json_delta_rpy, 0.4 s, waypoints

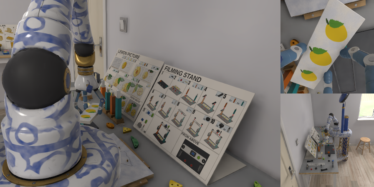R 286 396 93, 0 -2 -100, -74 67 -1, 63, tips 0 -50 147, 28 18 146, -30 19 145. Base. Camera -3 -440 476, 51 79 -33, 85 -53 4

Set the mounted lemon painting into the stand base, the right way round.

{"arm": {"position": {"x": -35.3, "y": 115.0, "z": -24.3}, "rotation": {"roll": 0.9, "pitch": 0.2, "yaw": 32.6}, "grip": 0.34, "thumb": {"thumb_x": 0.0, "thumb_y": 17.1, "thumb_z": -2.7}, "index": {"index_x": -0.9, "index_y": -11.4, "index_z": -1.9}, "middle": {"middle_x": -0.7, "middle_y": -9.9, "middle_z": -1.1}}}
